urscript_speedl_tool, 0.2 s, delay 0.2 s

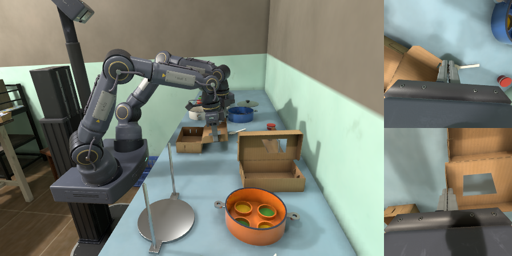R 72 379 812, 10 99 -1, 11 0 99, 0. L 131 377 1034, 5 99 12, 91 -9 39, 3. Base. Camera 457, -2 38 93, 100 6 0

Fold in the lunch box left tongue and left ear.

speedl(in_tool([0.000, 0.000, 0.000, 0.00, 0.00, 0.00]), a=5) # right
rq_move(254) # right
speedl(in_tool([-0.015, -0.068, -0.001, 0.28, 0.01, -2.13]), a=5) # left
rq_move(255) # left
set_base([0.000, 0.000, 0.00])
